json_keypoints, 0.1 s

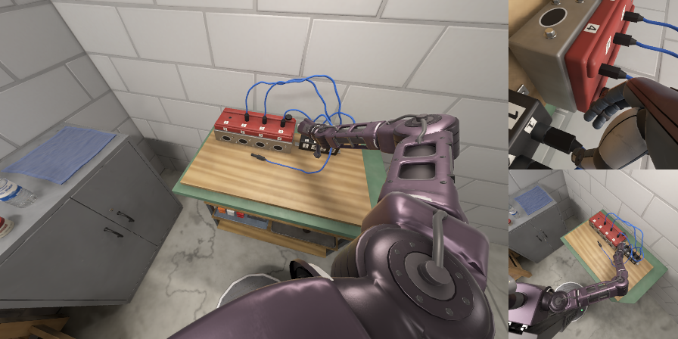R 564 -514 145, 43 -71 -56, 85 53 -1, 31, tips 12 17 104, 20 61 106, 5 61 105, -8 35 53, -18 32 49. Base. Head -25 52. Camera 118 -36 645, 55 -26 -79, -43 -90 0
{"arm": {"points": [511.8, -429.4, 212.3, 541.9, -527.8, 145.6, 585.1, -501.0, 145.0], "thumb": [12.2, 17.4, 104.4], "index": [19.6, 61.1, 105.5], "middle": [5.2, 60.6, 105.0], "ring": [-8.4, 34.7, 53.1], "little": [-18.2, 32.4, 48.6]}, "base": [0.0, 0.0, 0.000], "head": [-0.443, 0.913]}

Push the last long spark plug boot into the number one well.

{"arm": {"points": [510.5, -426.8, 216.9, 540.5, -525.3, 150.2, 583.9, -498.4, 149.6], "thumb": [12.8, 17.6, 104.4], "index": [19.6, 61.5, 105.5], "middle": [5.2, 61.3, 105.0], "ring": [-8.4, 34.3, 54.3], "little": [-17.9, 32.4, 49.2]}, "base": [0.1, 0.0, 0.000]}
